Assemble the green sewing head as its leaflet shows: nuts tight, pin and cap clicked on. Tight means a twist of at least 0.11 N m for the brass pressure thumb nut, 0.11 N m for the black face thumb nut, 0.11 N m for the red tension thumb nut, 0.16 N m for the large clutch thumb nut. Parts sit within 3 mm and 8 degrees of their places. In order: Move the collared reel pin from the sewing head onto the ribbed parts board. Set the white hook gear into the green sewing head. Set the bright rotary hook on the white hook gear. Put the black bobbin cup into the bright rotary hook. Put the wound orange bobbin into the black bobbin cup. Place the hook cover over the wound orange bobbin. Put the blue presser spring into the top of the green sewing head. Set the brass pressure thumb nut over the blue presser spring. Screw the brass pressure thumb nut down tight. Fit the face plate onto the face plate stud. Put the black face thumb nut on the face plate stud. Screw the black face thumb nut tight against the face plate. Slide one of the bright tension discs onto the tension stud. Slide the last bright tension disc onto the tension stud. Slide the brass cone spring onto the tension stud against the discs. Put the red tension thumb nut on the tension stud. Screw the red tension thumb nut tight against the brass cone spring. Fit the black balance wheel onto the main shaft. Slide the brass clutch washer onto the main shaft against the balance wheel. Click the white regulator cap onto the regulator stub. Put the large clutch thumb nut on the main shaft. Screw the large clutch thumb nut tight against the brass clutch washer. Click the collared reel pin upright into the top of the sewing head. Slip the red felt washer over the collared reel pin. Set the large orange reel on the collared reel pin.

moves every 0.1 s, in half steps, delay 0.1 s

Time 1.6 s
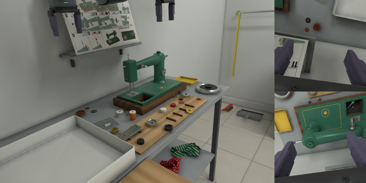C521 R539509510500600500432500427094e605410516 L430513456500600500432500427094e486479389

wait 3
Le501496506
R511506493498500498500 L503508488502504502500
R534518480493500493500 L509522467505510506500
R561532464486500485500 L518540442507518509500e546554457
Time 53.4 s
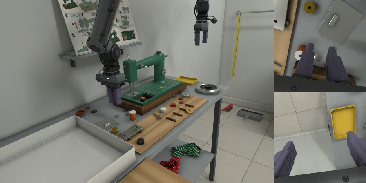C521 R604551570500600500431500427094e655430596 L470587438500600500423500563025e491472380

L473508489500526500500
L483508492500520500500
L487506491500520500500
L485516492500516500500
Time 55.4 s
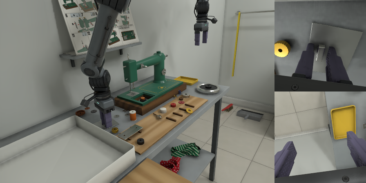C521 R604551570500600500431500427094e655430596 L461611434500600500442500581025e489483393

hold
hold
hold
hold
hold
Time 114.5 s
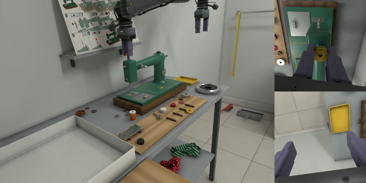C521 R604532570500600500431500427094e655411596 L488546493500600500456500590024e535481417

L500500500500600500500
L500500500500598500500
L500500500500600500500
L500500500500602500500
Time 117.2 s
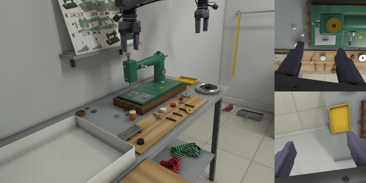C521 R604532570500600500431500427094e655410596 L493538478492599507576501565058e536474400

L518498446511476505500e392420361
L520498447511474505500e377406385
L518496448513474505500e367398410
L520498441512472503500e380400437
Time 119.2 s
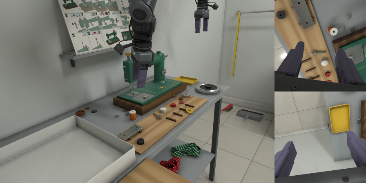C521 R604532570500600500431500427094e655410596 L497564423486598513466483592058e489435368

L477564474494466487500
L475564475494466487500
L477564474492468487500
L475562475493468489500
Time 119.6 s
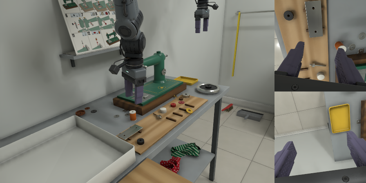C521 R604532570500600500431500427094e655410596 L492579418494600506442492581058e493444372

L479556478491466489500
L484552482491470491500
L487558487
L493554493500496498500
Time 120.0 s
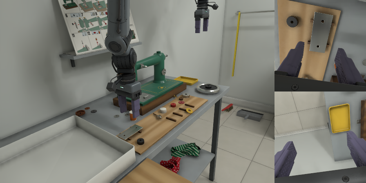C521 R604532570500600500431500427094e655410596 L488592413500600500427500568058e497454378

L498528498
L498506498
hold
hold
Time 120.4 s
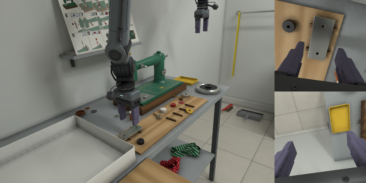C521 R604532570500600500431500427094e655410596 L487595413500600500426500568058e498457380

L500528500500502500500
L500554498
L502554504500502500500
L500540502
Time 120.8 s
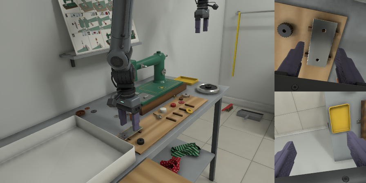C521 R604532570500600500431500427094e655410596 L488604413500600500427500569058e500464387

L498524498
L498512498
hold
hold
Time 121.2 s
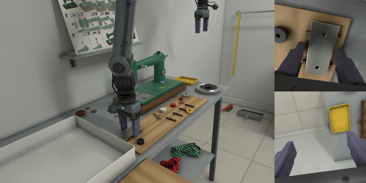C521 R604532570500600500431500427094e655410596 L487608413500600500427500569058e500466390

L500500502500500500460
L500500500500500500460
L500500500500500500460
hold
L500500500500500500460
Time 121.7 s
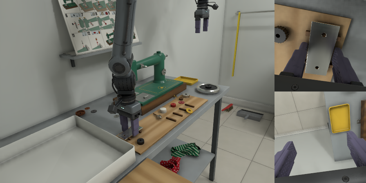C521 R604532570500600500431500427094e655410596 L487608413500600500427500569043e500466390

L500500500500500500490
L500496500500500500490
L500474500500500500490
L500448500
L500432498
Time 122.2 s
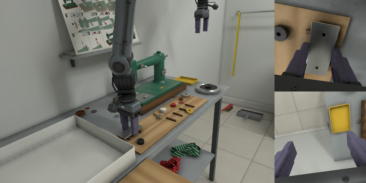C521 R604532570500600500431500427094e655410596 L487604413500600500427500569043e499462385

L500424500
L500414500500500500500
L500404500
L500398500
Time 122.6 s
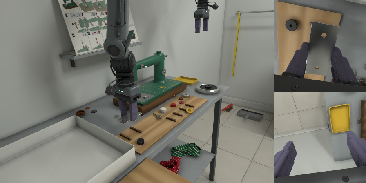C521 R604532570500600500431500427094e655410596 L487588413500600500427500569043e495451376

L500398498
L498398498e451412475
L498400500e442410488
L500412502e430416508
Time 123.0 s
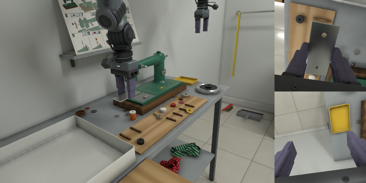C521 R604532570500600500431500427094e655411596 L487563413500600500427500569043e481427368

L498430502e426428524
L500460498e452454519
L500488498e483484508
hold
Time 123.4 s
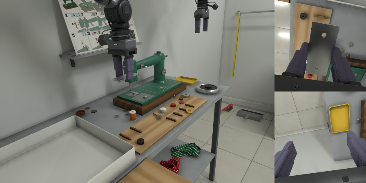C521 R604532570500600500431500427094e655410596 L487550413500600500427500569043e471417372

hold
hold
hold
R500502500 L500502500
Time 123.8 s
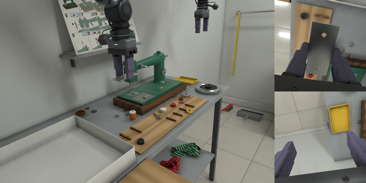C521 R604532570500600500431500427094e655410596 L487550413500600500427500569043e471417372

R500512500e500512500 L500512500e500512500
R500526500e502526500 L500524500e498524500
R500536500e502538500 L500536500e498536500
R500544500e498544500 L500546500e502546500
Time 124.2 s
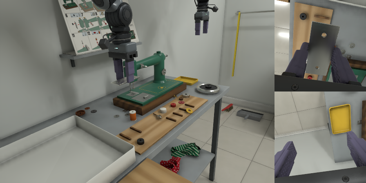C521 R604538570500600500431500427094e655416596 L487556413500600500427500569043e471422371

R500552500e494548503 L500552500e510552497
R500548500e496544502 L498546500e508546497
R500540500e498538500 L500538500e502540500
R500534500e500536500 L500534500e498534500
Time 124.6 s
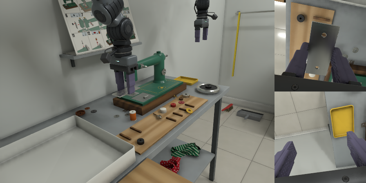C521 R604548570500600500431500427094e654425597 L487566413500600500427500569043e473433371

R500536500e502538500 L502536500e496536500
R500542500e502544500 L500542500e498542500
R500544500e500544500 L498544500e500544500
R500544500e500544500 L500542500e500542500
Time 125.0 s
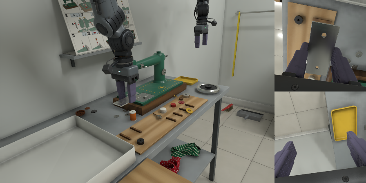C521 R604557570500600500431500427094e654435597 L487575413500600500427500569043e473442371

R500542498e502542500 L500540500e496540502
R500542498e500542500 L500542500e498542502
R500538500e500540500 L498540500e500540500
R500534502e504536498 L500532500e494532503
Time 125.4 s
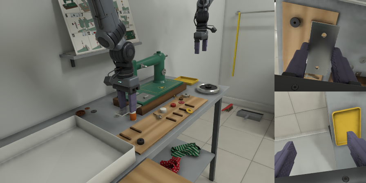C521 R604567570500600500431500427094e654444597 L487585413500600500427500569043e473451371

R500524500e509530495 L502522500e487522506
L498510500e490508503
Le498502500
hold
